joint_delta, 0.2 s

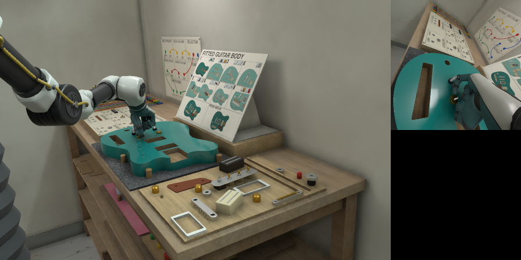R joints 39 1 54 8 -56 -13, 648 -223 891, 0 0 -100, 98 17 0, 2, tips 7 35 106, 28 59 108, 7 45 75, -10 41 67, -21 40 60. Torso joints 457. Base. Camera -462 -683 1272, 93 22 -30, 21 -98 -7

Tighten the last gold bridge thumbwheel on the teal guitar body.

R499499500500500500499t507501499i495496498m500500500r500500499l500500500 B500500500
